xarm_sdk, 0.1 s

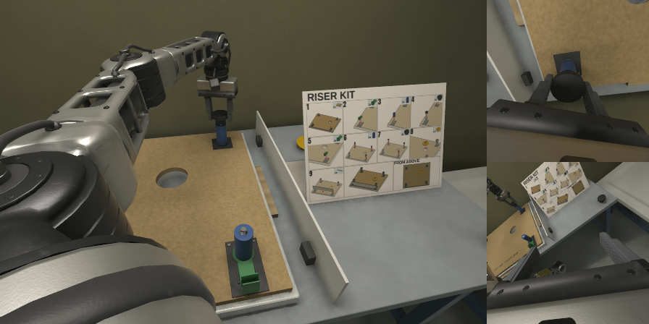R 296 -258 1137, 52 62 -58, 63 -74 -22, 110. L 460 616 907, 2 1 -100, -62 78 -1, 53. Base. Head 50 38. Camera 96 66 1234, 51 60 -62, 77 -64 0
right.set_servo_cartesian([296.3, -257.9, 1136.8, -159.1, -51.4, 23.9])
right.set_gripper_position(850)
left.set_servo_cartesian([460.1, 615.5, 907.0, -179.6, 1.0, -141.4])
left.set_gripper_position(408)
base.move(0.0, 0.0, 0.0)
head.move(50.0, 38.0)

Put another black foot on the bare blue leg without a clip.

right.set_servo_cartesian([296.3, -257.9, 1136.7, -159.1, -51.4, 24.0])
left.set_servo_cartesian([460.2, 615.4, 907.0, -179.6, 1.0, -141.1])
left.set_gripper_position(518)
